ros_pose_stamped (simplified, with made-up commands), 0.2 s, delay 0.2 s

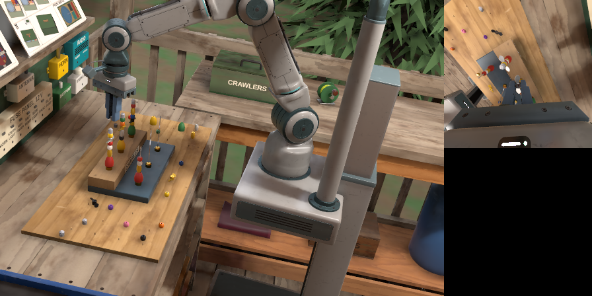R 529 230 203, 0 0 -100, 95 -31 0, 11. Base. Camera 0 1448 865, 16 -86 -48, -96 -25 14
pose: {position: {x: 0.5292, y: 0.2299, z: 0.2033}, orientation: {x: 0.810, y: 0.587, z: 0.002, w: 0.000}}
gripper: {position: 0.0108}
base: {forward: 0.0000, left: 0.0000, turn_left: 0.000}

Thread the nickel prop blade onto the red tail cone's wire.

pose: {position: {x: 0.4454, y: 0.2619, z: 0.1987}, orientation: {x: 0.711, y: 0.703, z: -0.002, w: 0.000}}
gripper: {position: 0.0000}
